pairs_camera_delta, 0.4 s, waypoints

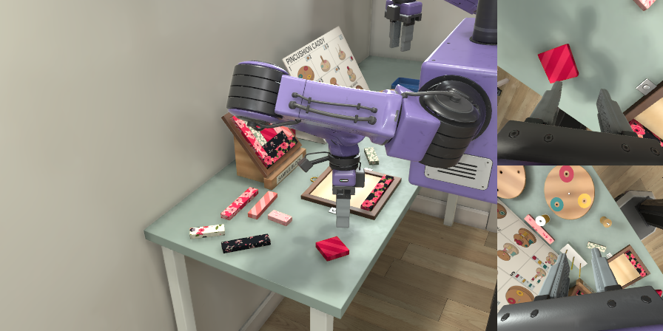R 435 -347 1406, 6 86 50, 45 42 -79, 35. L 217 117 1132, 4 94 33, 16 -33 93, 54. Base. Camera 737, -6 -87 -50

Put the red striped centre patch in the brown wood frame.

R: position x=+0 y=+0 z=+0 | L: position x=-32 y=+28 z=-33 rotation rx=-2.1 ry=-25.0 rz=-14.4 | base forward=+0 left=+0 turn_left=+0.0
